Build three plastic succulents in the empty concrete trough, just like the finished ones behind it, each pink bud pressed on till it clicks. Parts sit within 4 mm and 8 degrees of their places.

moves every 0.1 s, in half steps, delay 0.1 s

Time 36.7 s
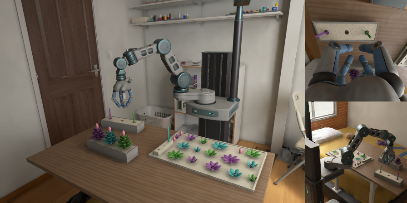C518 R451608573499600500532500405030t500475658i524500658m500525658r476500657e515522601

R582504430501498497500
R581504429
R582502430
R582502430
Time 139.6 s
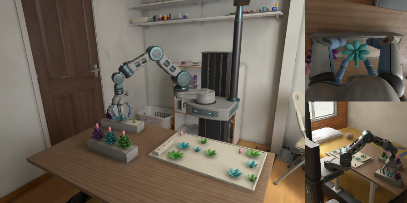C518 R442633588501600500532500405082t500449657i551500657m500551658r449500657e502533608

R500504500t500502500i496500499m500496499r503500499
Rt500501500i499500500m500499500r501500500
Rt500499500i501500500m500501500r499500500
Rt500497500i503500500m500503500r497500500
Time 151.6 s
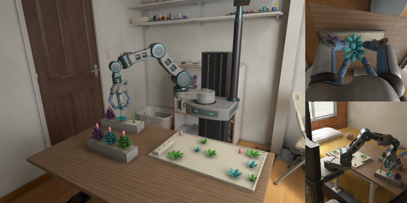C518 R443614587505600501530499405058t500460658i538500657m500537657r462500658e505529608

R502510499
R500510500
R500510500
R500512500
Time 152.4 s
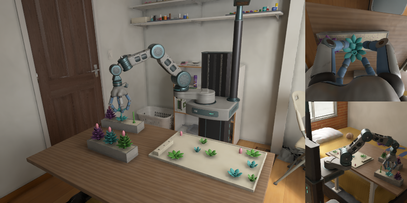C518 R443620587505600500530499405058t500460658i538500657m500537657r462500658e504530608

R502540499
R500536500
R500526500
R500516500
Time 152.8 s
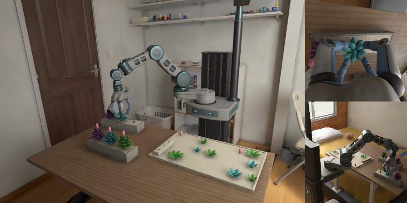C518 R443628587505600500530499405058t500460658i538500657m500537657r462500658e502532608

R500508500
R500504500m500499500r502499500
R500502500t500501500r501500500
Rt500499500i501500500m500501500r499500500
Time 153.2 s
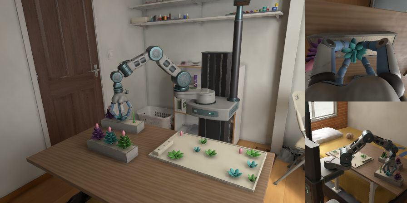C518 R443630587505600500530499405058t500460658i538500657m500537657r462500658e501533608

Rt500496500i504500500m500503500r497500500
Rt500494500i506500500m500505500r495500500
Ri506500500m500506500r493500499
Rt500498500r495500499
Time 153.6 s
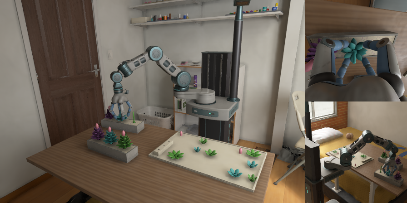C518 R443630587505600500530499405064t500457658i541500658m500540658r459500658e501533608

Rr498500500
Rt500501500
hold
hold
R500484500
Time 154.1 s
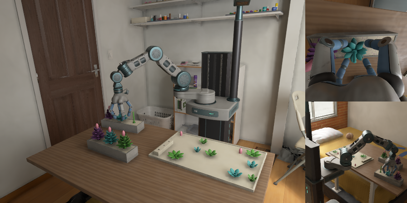C518 R443630587505600500530499405070t500455658i545500658m500544658r455500658e501533608

R502466499
R508442493
R516428484502500499500t500501500i499500500m500499500r502500500e527480503
R535430464502498499500t500502499i497500499m500497499r504500499
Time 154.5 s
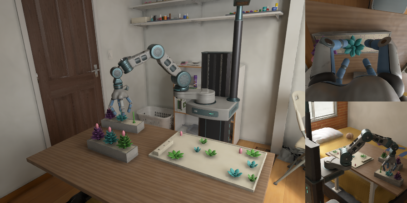C518 R444621586505600500530499404070t500455658i545500658m500544658r455500658e504531608

R554442444t500501500i499500500m500499500r502500500
R567460428500496500500t500502499i497500499m500497499r503500499
R573478422t500501500i499500500m500500501r499500500
R576494423500498500500r499500500
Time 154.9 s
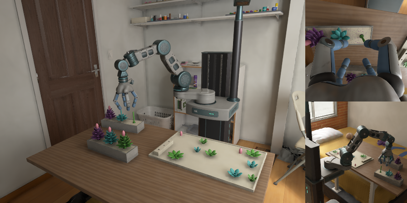C518 R456610573504600501532499405066t500457657i543500657m500542657r458500657e513524606

R577502422500498500500m500501500r499500500
R576508420500496500500
R576512420500496500500
R577514422
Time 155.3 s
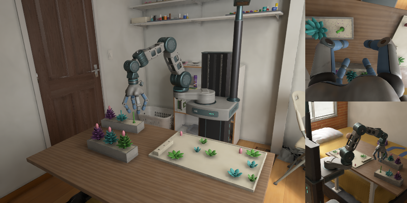C518 R473611556503600501533500406066t500458657i542500657m500543657r457500657e522521600

R577516422497496499500
R576516423
R576514423500496500500
R576514420500496500500
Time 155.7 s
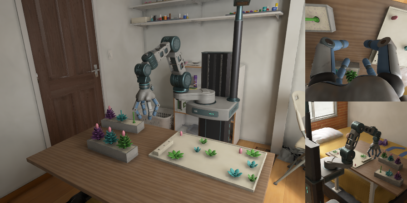C518 R490615539503600500535499406066t500458657i542500657m500543657r457500657e527519592

R575514421
R576514423498498501500e517510456
R576514423498496501500
R576514423
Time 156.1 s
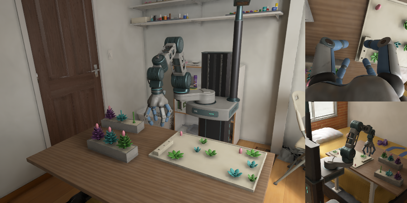C518 R506618522502600500537499407066t500458657i542500657m500543657r457500657e532520582

R576516420500496500500
R576516420
R576514423498498501500
R576514423498496501500
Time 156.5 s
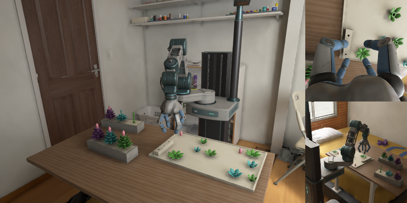C518 R523621505502600501539500408066t500458657i542500657m500543657r457500657e537523569

R576514423
R575516421498498501500
R575516421498496501500
R576514423
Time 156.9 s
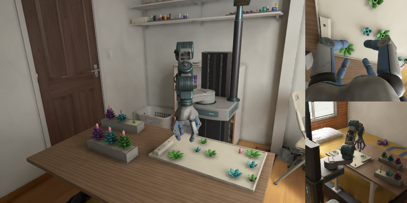C518 R540624488501600500542500409066t500458657i542500657m500543657r457500657e544527555

R576514423
R576514420498496501500
R577516422
R577516422498496501500e547546437
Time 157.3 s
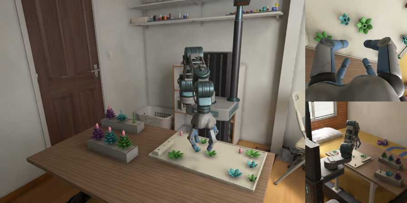C518 R556627471501600501544500410066t500458657i542500657m500543657r457500657e554533540

R576516423
R574518424498498501500
R572522425498496501500
R562530435
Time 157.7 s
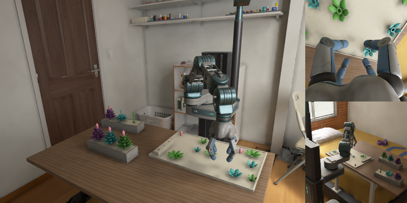C518 R573631455500600501546500411066t500458657i542500657m500543657r457500657e565544525

R548536450
R529536470
R514530485
R503516494
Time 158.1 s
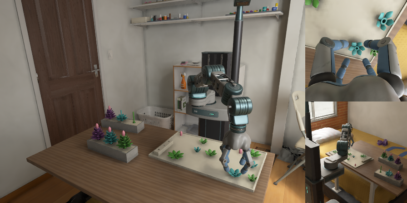C518 R582639446500600501546500411066t500458657i542500657m500543657r457500657e574555515

hold
R498500501
hold
hold
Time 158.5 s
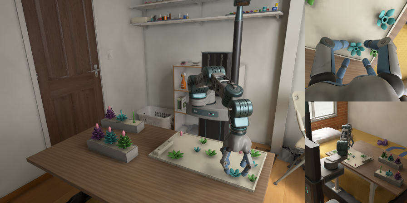C518 R582640445500600500546500411066t500458657i542500657m500543657r457500657e574556514

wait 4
R501506502500498500500
R501514502
R500520500
R500520500501500502500
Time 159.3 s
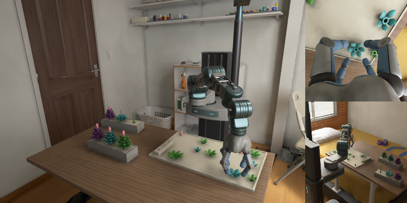C518 R582641445500600500547500412066t500458657i542500657m500543657r457500657e574556514

R500516500
R500512500500500500500
hold
hold
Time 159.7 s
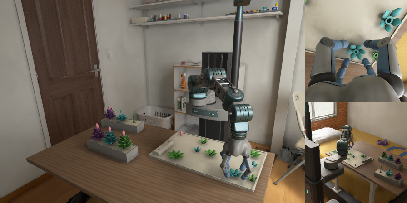C518 R582645445500600500547500412066t500458657i542500657m500543657r457500657e575558514

hold
Rt500504500i496500500m500496500r505500500
R500500500
Rt500504500i496500500m500496500r505500500
Rt500504500i496500500m500496500r505500500
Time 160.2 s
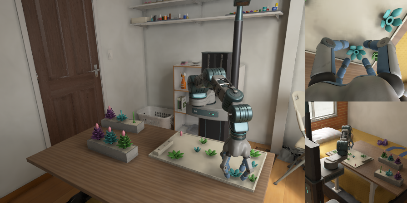C518 R582645445500600500547500412061t500461657i540500657m500540657r460500657e574558514

Rt500504500i496500500m500496500r505500500
Rt500504500i496500500m500496500r505500500
Rt500504500i496500500m500496500r505500500
Rt500501500i499500500m500498500r502500499
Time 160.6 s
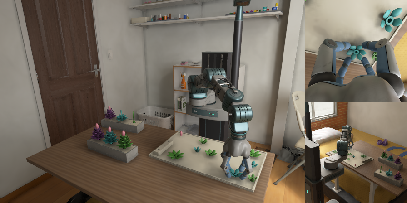C518 R582645445500600500547500412052t500465657i536500657m500536657r466500658e574558514

Rr502500499
Ri499500499
Ri498500499
hold
hold
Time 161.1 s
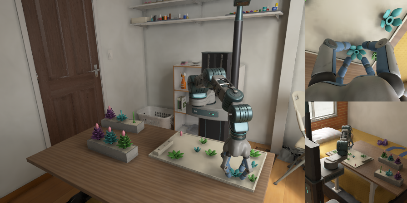C518 R582645445500600500547500412052t500465657i536500657m500536658r466500657e574558514

R500484500
R498468504
R487454514
R471448530500502500500
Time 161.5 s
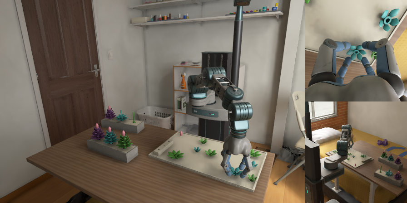C518 R582642445500600500547500412052t500465657i536500657m500536658r466500657e574556514

R450454549500504500500
R435466567500506500500e446446558
R428476575502506499500
R426482576502504499500
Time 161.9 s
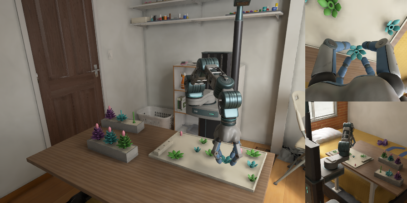C518 R572633455499600499545500411052t500465657i536500657m500536658r466500657e566545524

R426486576502504499500
R426488576502506499500i499500500
R424486577502506499500
R426486576502506499500m500498499
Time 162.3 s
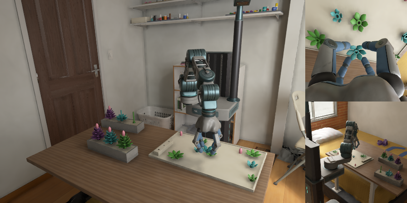C518 R556629472500600500541500409052t500465657i536500657m500536658r466500657e555535538

R426486576500506500500
R424486577501504502500
R424486577503506501500
R426488576502506499500
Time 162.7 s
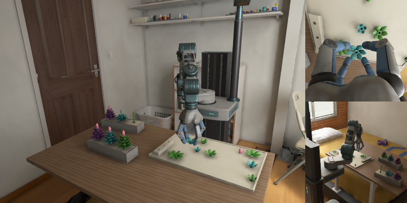C518 R540626488500600499538499407052t500465657i536500657m500536657r466500657e546528552

R425488575502506499500
R426486576
R426486576500506500500e469490563
R426486576500506500500e470492565
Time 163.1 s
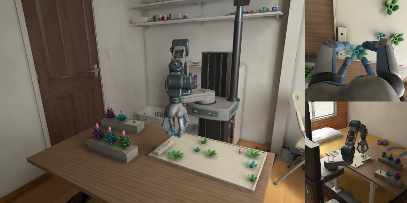C518 R523624505500600500534500406052t500465657i536500657m500536657r466500657e539523566

R424486577502506499500
R425488575503506501500
R427488574501506502500r501500500
R426486576500506500500
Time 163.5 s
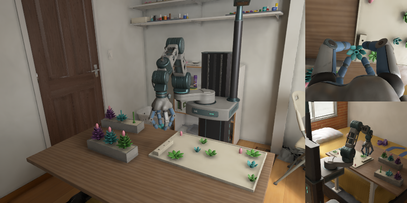C518 R507621521500600500530500405052t500465657i536500657m500536657r466500657e533521579

R424486577500506500500m501499500
R426488576500506500500i498500499
R428486575
R426486576500504500500
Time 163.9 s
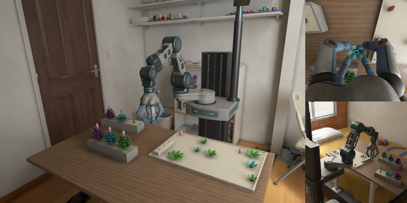C518 R491618538501600499526499403052t500465657i536500657m500536657r465500658e528520590

R423486576503506501500
R425488575503506501500i499500500
R425488575500506500500
R426486576500506500500
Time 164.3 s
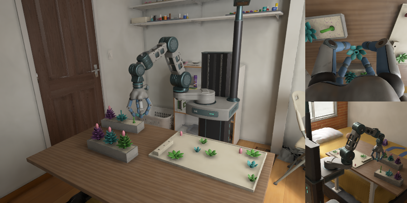C518 R475615554501600500522500403053t500465657i536500657m500537657r465500658e524520597

R426486576501506502500r502500499
R425486575501506502500
R425488575500506500500e463518532
R428490575500506500500
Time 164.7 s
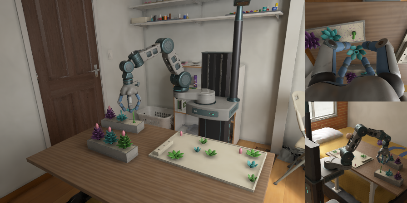C518 R459612570501600500518500402053t500465657i536500657m500537657r465500657e517522603

R436494566500506500500
R449500552501504502500
R464510534501502502500
R480516521
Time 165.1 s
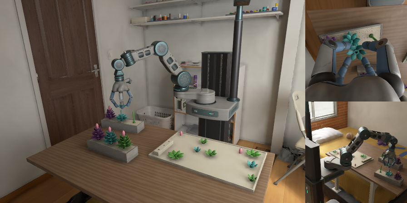C518 R445611584501600500515500401053t500465657i536500657m500537657r466500657e509526609

R492512509
hold
hold
hold
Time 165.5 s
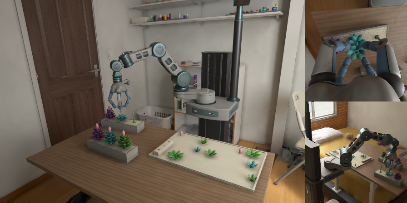C518 R442613588501600500514500401053t500465657i536500657m500537657r466500657e507528610

hold
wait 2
R502504499500502500500
R502508499
R503510501
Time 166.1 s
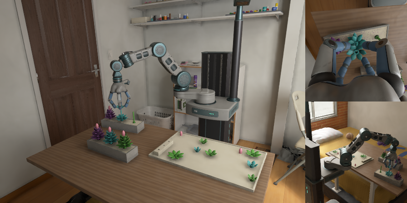C518 R442613587501600500513500401053t500465657i536500657m500537657r466500657e507528609

R501510502
R500512500
R500512500
R500514500
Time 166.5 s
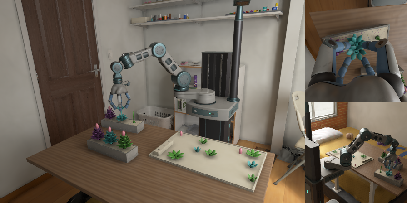C518 R442616587501600500513500401053t500465657i536500657m500537657r466500657e507528609

R500516500
R500524500
R500530500
R502532499
